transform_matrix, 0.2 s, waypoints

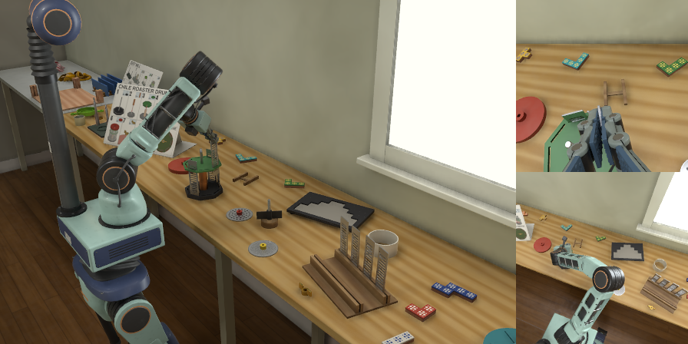R 523 284 1093, 65 28 -70, 40 -92 0, 2. Base. Camera -462 -1333 1809, 54 73 -42, 80 -60 -2
matrix: 0.646 0.397 0.652 0.523 0.279 -0.918 0.282 0.284 0.710 0.000 -0.704 1.093; gripper: 0.002
base: 0.000 0.000 0.000

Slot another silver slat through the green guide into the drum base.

matrix: 0.646 0.397 0.652 0.523 0.279 -0.918 0.282 0.284 0.710 0.000 -0.704 1.052; gripper: 0.000
